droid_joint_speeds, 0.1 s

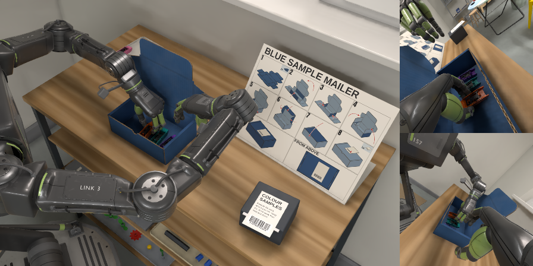R joints 85 32 -71 62 129 -93 -77, 539 -123 155, -11 23 -97, -36 90 26, 60, tips 15 9 124, 24 84 125, 6 84 125, -10 40 66, -22 39 60. L joints 69 39 -75 111 66 -59 13, 475 43 26, 0 0 -100, -53 85 0, 21, tips 14 -27 124, 23 -63 125, 6 -62 124, -10 -43 56, -22 -42 51. Torso joints 331. Base. Camera 216 -864 999, 29 61 -73, 90 -43 0

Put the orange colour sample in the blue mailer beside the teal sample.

[0.00, 0.00, 0.00, 0.00, 0.00, 0.00, 0.00, 0.38, 0.000, 0.000, 0.000, 0.000, 0.000, 0.000, 0.000, 0.000, 0.000, 0.000, 0.000, 0.000, 0.000, 0.000, 0.000, 0.00, 0.00, 0.00, 0.00, 0.00, 0.00, 0.00, 0.94, 0.000, 0.000, 0.000, 0.000, 0.000, 0.000, 0.000, 0.000, 0.000, 0.000, 0.000, 0.000, 0.000, 0.000, 0.000, 0.000, 0.000, 0.000, 0.00]
